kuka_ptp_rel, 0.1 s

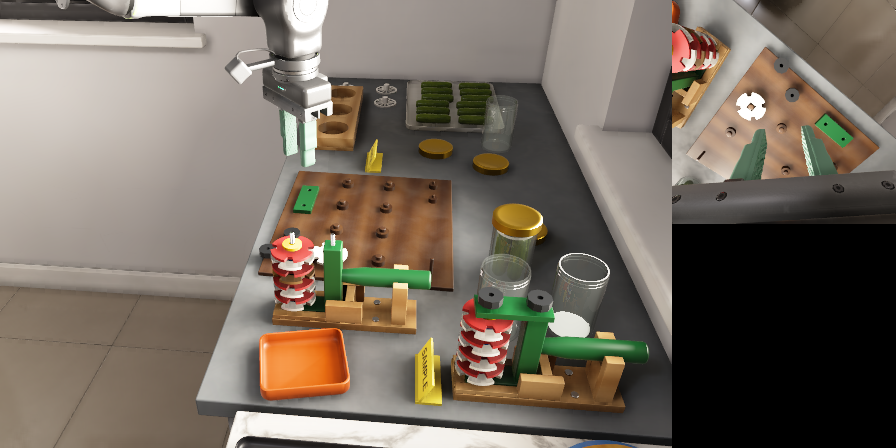R joints 14 49 51 0 80 2, 662 -223 173, 0 0 -100, 28 96 0, 37. Torso joints 426. Base. Camera 28 -770 596, 67 50 -55, 60 -80 -1

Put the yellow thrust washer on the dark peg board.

PTP_REL {A1 2.01, A2 -1.78, A3 2.90, A4 0.09, A5 -1.02, A6 3.47}
